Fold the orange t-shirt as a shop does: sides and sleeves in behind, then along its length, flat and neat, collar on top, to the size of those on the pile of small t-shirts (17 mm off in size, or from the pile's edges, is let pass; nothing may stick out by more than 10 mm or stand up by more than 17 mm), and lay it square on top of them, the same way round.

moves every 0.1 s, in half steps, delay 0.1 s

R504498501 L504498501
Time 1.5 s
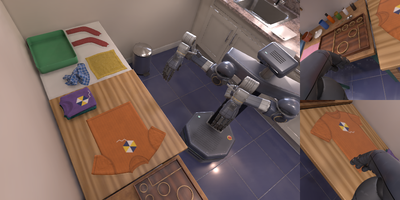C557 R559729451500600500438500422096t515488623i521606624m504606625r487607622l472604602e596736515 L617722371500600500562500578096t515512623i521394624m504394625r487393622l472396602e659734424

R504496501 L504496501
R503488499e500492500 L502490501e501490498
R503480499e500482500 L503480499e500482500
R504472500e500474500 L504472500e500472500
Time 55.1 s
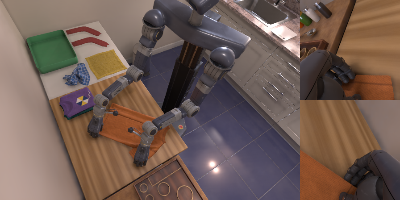C557 R445787368500600500469500405019t515529625i521563625m504563625r488562622l472565609e497739456 L510787330500600500530500595028t515475624i521433625m504432625r487433622l472431609e585743397

Rt500506500i500496500m500495500r500494500l500495500 Lt500496500i500504500m500504500r500506500l500505500
Rt500506500i500496500m500495500r500494500l500495500 Lt500495500i500504500m500504500r500506500l500505500
Rt500507499i500496500m500495500r500494500l500495500 Lt500495500i500504500m500504500r500506500l500505500
Rt500507499i500495500m500495500r500494499l500495500 Lt500495500i500504500m500504500r500506500l500505500
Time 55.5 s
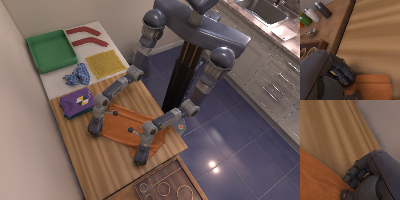C557 R445787368500600500469500405009t515533625i521558625m504557625r488555622l472559609e497739456 L510787330500600500530500595019t515471624i521437625m504437625r487441622l472438609e585743397

Rt500507499i500495500m500495500r500494499l500495500 Lt500495500i500504500m500504500r500506500l500505500
Rt500506500i500495500m500494500r500495500l500495500 Lt500495500i500504500m500504500r500506500l501505500
Rt500506500i500494500m500494500l500495500 Lt500494500i500504500m500504500r500506500l501505500
Rt500501499i500494499m500494499r500498500l501495500 Lt500494499i500504500m500504500r500506499l500505500
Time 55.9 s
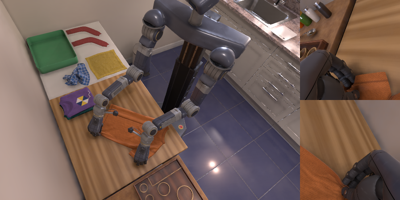C557 R445787368500600500469500405000t515538625i521554626m504551626r487548622l472553609e497739456 L510787330500600500530500595010t515467625i521441625m504442625r487448622l472444609e585743397

Ri500493498 Lt500493499i500505500m500504500l500504500
Rt502516495i499492497m501495497 Lt500494499i500505500m500504500l500505500
Rt503529489i498487494m501493495 Lt500495500i500505500m500504500r500501500
Rt505538482i498483491m501490494 Lt500495500i500505500m500505500
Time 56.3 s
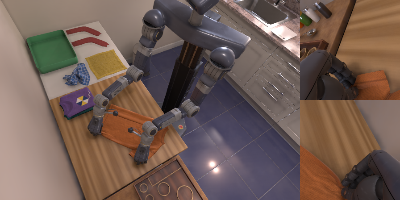C557 R445787368500600500469500405000t514538625i521551626m504549626r487547622l473549609e497739456 L510787330500600500530500595000t515462624i521446626m504447625r487453621l472449609e585743397

Lt500494500i500506499m500505500
Ri499480491 Lt500493499i500507498m500505500
Rm503490495 Lt501490497m500502499
Rt505533483 Lt502477491i499514495m501506497
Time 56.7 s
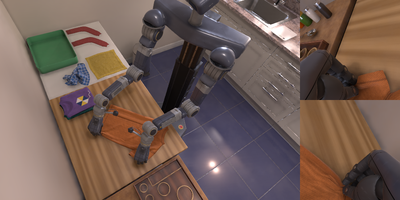C557 R445787368500600500469500405000t514541624i521552626m502549626r487547622l473549609e497739456 L510787330500600500530500595000t515461626i521447626m504449626r487453622l472451609e585743397

Ri497482492 Lt504466484i498520492m501509495
Lt505464481i497521490m501510494
Rt505534483
Lt505464482
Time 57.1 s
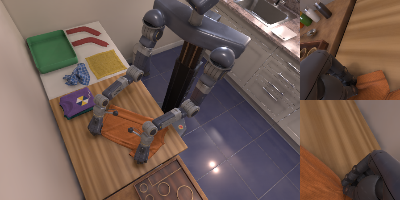C557 R445787368500600500469500405000t514541624i522550626m502549626r487547622l473549609e497739456 L510787330500600500531500595000t514460625i521448626m504450626r487453622l472451609e585743397

Lm501510495
Ri498482491
hold
hold
hold
hold
hold
hold
hold
hold
L501504503
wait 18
R501500503 L501496503
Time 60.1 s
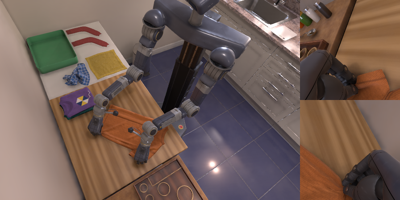C557 R446787368500600500469500405000t513542624i521551626m502549626r487547622l473549609e497739456 L510787330500600500530500595000t515459625i522448626m505449626r487453622l472451609e585743397

R501496503 L503486503
R501492503m503489494 L503478503
R500488504 L502472505
R502486505 L503470508
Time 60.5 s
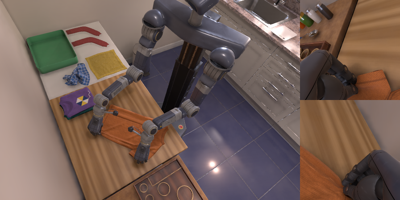C557 R445786368500600500469500405000t513542624i521551626m502549626r487547622l473549609e497739456 L510784330500600500530500595000t515459625i522448626m505449626r487453622l472451609e585743397

R502486505 L505470510
R502486505 L506470513
R502486507 L506468513
R503486508 L504468517
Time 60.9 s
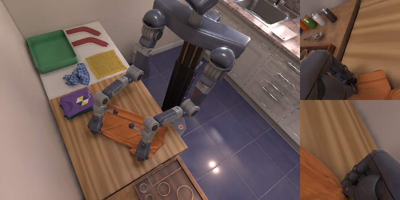C557 R446783370500600500469500405000t513542624i521551626m502549626r487547622l473549609e497740457 L511776333500600500530500595000t515459625i522448626m505449626r487453622l472451609e586743397

R505484508 L507468520
R505484510 L510468525
R506486513497500501500 L510468530497500501500
R506488517493500502500 L511470532492500503500
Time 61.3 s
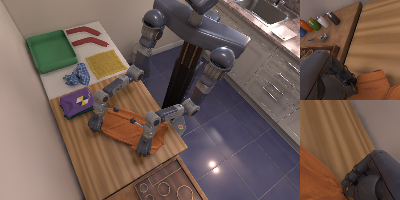C557 R447780371500600499469499405000t513542624i521551626m502549626r487547622l473549609e499740459 L513769338500600499530501595000t515459625i522448626m505449626r487453622l472451609e587744399

R506488517488500504500 L512472537488500504500
R506488517485500505500 L515474540488500504500
R506488519485500505500 L514476542486500503500
R507490522486500503500 L513480545485500505500
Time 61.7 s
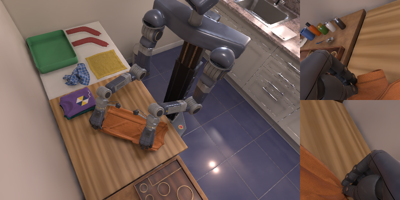C557 R447777374497599490469490405000t513542624i521551626m502549626r487547622l473549609e502743463 L515764345497600491530510595000t515459625i522448626m505449626r487453622l472451609e591745404

R507492522486500503500 L515484546485500505500
R509494522485500505500 L516488549485500505500
R509496522485500505500 L518492549485500505500
R509498522485500505500 L518496549486500503500
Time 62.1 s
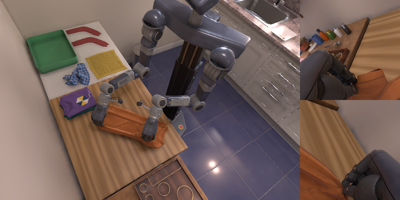C557 R449776379493597478470477407000t513542624i521551626m502549626r487547622l473549609e509746472 L518761356492597478530524593000t515459625i522448626m505449626r487453622l472451609e601747413

R507498522485500505500 L518500549486500503500
R507500522485500505500 L516506549485500505500
R509502521485500505500 L515508546485500505500
R509504521485500505500 L515510544485500505500
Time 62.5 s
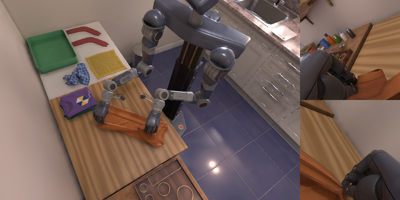C557 R450776383490594468471467410000t513542624i521551625m502549626r487547622l473549609e514747476 L521761365490594468529534590000t515459625i522448626m505449626r487453622l472451609e608747417

R507504520485500505500 L515514544485500505500
R506504517486498503500 L514520542486500503500
R506508517486498503500 L512522537488500504500
R505510515485500505500 L511524532488500504500
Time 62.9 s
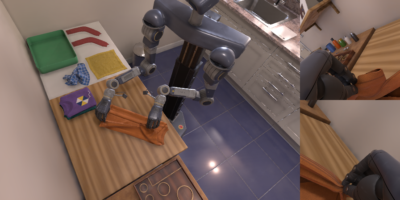C557 R451777387487590458473456414000t513542624i521550625m502549626r487547622l473549609e520747481 L524765374487590458527544585000t515459625i522448626m505449626r487453622l472451609e616746421

R506508513485502505500 L512524530488500504500
R506508513488500504500 L509524527488500504500
R504510512488500504500 L508526524488500504500
R505510510488500504500 L507526520488500504500
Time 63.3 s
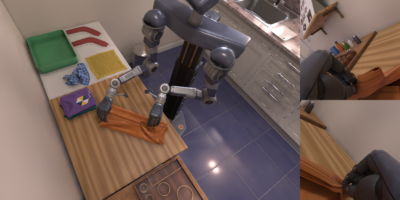C557 R452779389484584449474446420000t513542624i521550625m502549626r487547622l473549609e524747485 L526770380484585449526553581000t515459625i522448626m505449626r487453622l472451609e620745422

R503510508489500502500 L506526517488500504500
R503510508490500503500 L506526513490500503500
R502508505490500505500 L505524510490500503500
R502508505490500503500 L503522508490500503500
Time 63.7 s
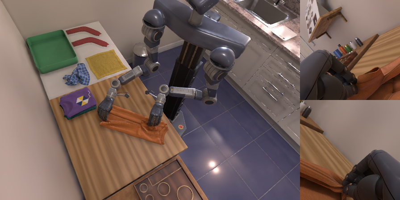C557 R453781391482580442476439424000t513542624i521550625m502549626r487547622l473549609e526747486 L527776383481579442524561576000t515459625i522448626m505449626r487453622l472451609e621744422

R502508505490500503500 L503520508492500503500
R501506503492500503500 L502518505493500502500
R502504501495500502500 L501516503493500502500
R502502501496500500500
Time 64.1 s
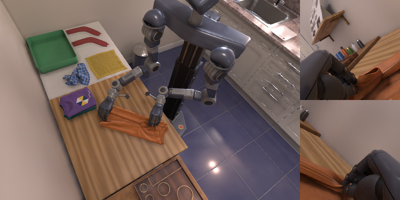C557 R453783391480575437477434428000t513542624i521550625m502549626r487547622l473549609e527746486 L527780384480575437523566571000t515459625i522448626m505449626r487453622l472451609e620745421

L502502501
hold
hold
R502496501502500501500 L501490496503500499500
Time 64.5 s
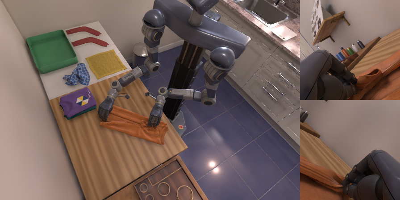C557 R453783391480574436477433429000t513542624i521550625m502549626r487547622l473549609e527746486 L527781384480574436523567571000t515459625i522448626m505449626r487453622l472451609e620745421

R500494500504500500500 L500482494505500498500
R501492498505500498500 L499478491507500498500
R501490496505500498500 L498476489507500498500
R501490496507500498500 L497474486507500498500
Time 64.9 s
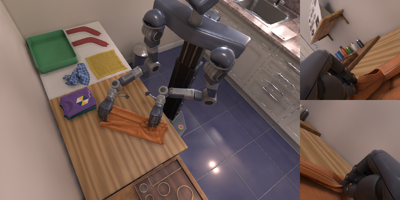C557 R453782391481577439476436427000t513542624i521550625m502549626r487547622l473549609e527747486 L527777382481577440524563574000t515459625i522448626m505449626r487453622l472451609e621744422

R500492496507500498500 L496472483510500497500
R498490493507500498500 L494472481510500497500
R498490493510500497500 L495474479510500497500
R501490492511500498500 L494474476512500496500
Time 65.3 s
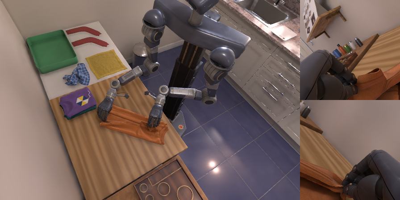C557 R452780389482580444475441423000t513542624i521550625m502549626r487547622l473549609e526747486 L525772378483582445525557578000t515459625i522448626m505449626r487453622l472451609e620744422

R499490491511500498500 L491474473514500497500
R498490489510498495500 L491476467514500497500
R497490484512498496500 L491476462515500495500
R496490481514500497500 L490476460515500495500
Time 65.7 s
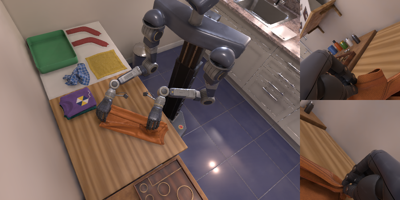C557 R452779387485586451474448418000t513543624i521550625m502549626r487547622l473549609e523747484 L523767372485588455527547584000t515459625i522448626m505449626r487453622l472451609e617745422

R494490481514502497500 L488480457515500495500
R494494481512500496500 L487484456517500496500
R496496481513500494500 L487490456517500496500
R496498481515500495500 L487498456515500495500
